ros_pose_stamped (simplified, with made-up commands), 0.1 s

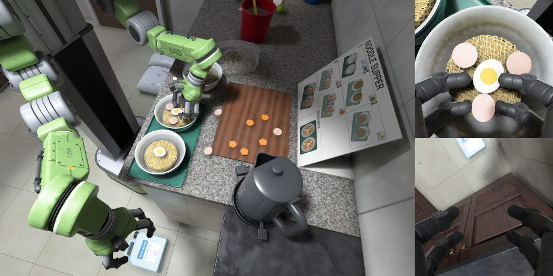R 534 -424 914, 16 -5 -99, 28 96 0, 59, tips 18 -38 147, 18 37 147, -18 37 147, -18 -37 147. L 402 21 846, -26 -33 -91, -79 62 0, 29, tips 18 23 131, 18 -22 131, -18 -21 130, -18 21 130. Base. Camera 714 -385 1488, -23 46 -86, 89 45 1
right_pose: {position: {x: 0.5339, y: -0.4243, z: 0.9143}, orientation: {x: 0.139, y: 0.987, z: -0.012, w: 0.085}}
right_gripper: {position: 0.0590}
right_thumb: {thumb_x: 0.0184, thumb_y: -0.0378, thumb_z: 0.1468}
right_index: {index_x: 0.0184, index_y: 0.0372, index_z: 0.1468}
right_middle: {middle_x: -0.0184, middle_y: 0.0372, middle_z: 0.1468}
right_ring: {ring_x: -0.0184, ring_y: -0.0372, ring_z: 0.1468}
left_pose: {position: {x: 0.4019, y: 0.0208, z: 0.8465}, orientation: {x: 0.426, y: -0.879, z: 0.093, w: 0.194}}
left_gripper: {position: 0.0293}
left_thumb: {thumb_x: 0.0185, thumb_y: 0.0229, thumb_z: 0.1308}
left_index: {index_x: 0.0184, index_y: -0.0224, index_z: 0.1307}
left_middle: {middle_x: -0.0184, middle_y: -0.0210, middle_z: 0.1300}
left_ring: {ring_x: -0.0184, ring_y: 0.0211, ring_z: 0.1299}
base: {forward: 0.0000, left: 0.0000, turn_left: 0.000}

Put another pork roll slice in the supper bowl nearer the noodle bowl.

right_pose: {position: {x: 0.5337, y: -0.4243, z: 0.9144}, orientation: {x: 0.139, y: 0.987, z: -0.012, w: 0.086}}
right_gripper: {position: 0.0597}
right_thumb: {thumb_x: 0.0184, thumb_y: -0.0376, thumb_z: 0.1468}
right_index: {index_x: 0.0184, index_y: 0.0375, index_z: 0.1468}
right_middle: {middle_x: -0.0184, middle_y: 0.0375, middle_z: 0.1468}
right_ring: {ring_x: -0.0184, ring_y: -0.0376, ring_z: 0.1468}
left_pose: {position: {x: 0.4020, y: 0.0212, z: 0.8509}, orientation: {x: 0.426, y: -0.879, z: 0.093, w: 0.194}}
left_gripper: {position: 0.0442}
left_thumb: {thumb_x: 0.0185, thumb_y: 0.0302, thumb_z: 0.1315}
left_index: {index_x: 0.0184, index_y: -0.0301, index_z: 0.1306}
left_middle: {middle_x: -0.0184, middle_y: -0.0300, middle_z: 0.1300}
left_ring: {ring_x: -0.0184, ring_y: 0.0301, ring_z: 0.1299}
base: {forward: 0.0001, left: 0.0000, turn_left: 0.000}
